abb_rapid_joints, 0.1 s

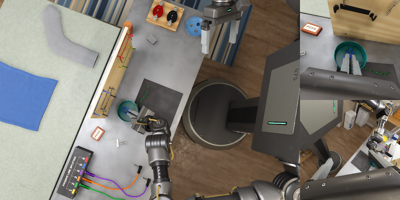R joints 85 51 -49 133 -64 40 -121, 344 -133 392, -25 73 -63, 74 57 37, 110. L joints 78 29 -117 104 -20 -51 -58, 603 134 37, 69 -20 -69, -27 -96 1, 6. Torso joints 817. Base. Camera 513 142 1088, 1 -8 -100, -98 -20 0
T_ROB_R: MoveAbsJ [85.2,51.1,-48.8,133.3,-64.5,39.6,-120.9], vmax, fine, tool0;
T_ROB_R: g_MoveTo 110.0;
T_ROB_L: MoveAbsJ [78.0,29.5,-116.7,103.6,-20.1,-51.0,-58.0], vmax, fine, tool0;
T_ROB_L: g_MoveTo 6.5;
Set_torso [816.8];
Set_base [0.0,0.0,0.0];

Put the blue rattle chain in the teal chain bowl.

T_ROB_L: g_MoveTo 27.7;
